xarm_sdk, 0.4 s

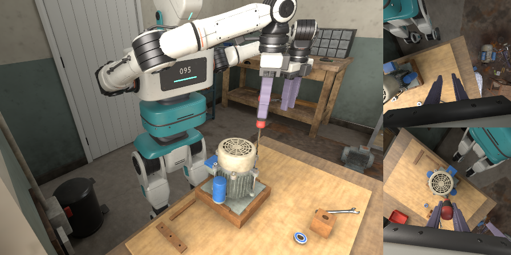R 459 61 333, 0 0 -100, -63 78 0, 29. L 400 289 269, 0 0 -100, 0 100 0, 30. Base. Camera 808 -420 597, -73 49 -49, 57 82 -2
right.set_servo_cartesian([459.3, 60.8, 332.8, -179.9, -0.1, -140.8])
right.set_gripper_position(190)
left.set_servo_cartesian([400.1, 288.8, 269.3, 179.9, -0.1, 179.7])
left.set_gripper_position(197)
base.move(0.0, 0.0, 0.0)

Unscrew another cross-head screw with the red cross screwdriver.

right.set_servo_cartesian([458.4, 62.7, 335.4, -180.3, 0.1, -184.2])
right.set_gripper_position(2)
left.set_servo_cartesian([399.7, 288.6, 269.7, 179.9, -0.1, 179.8])
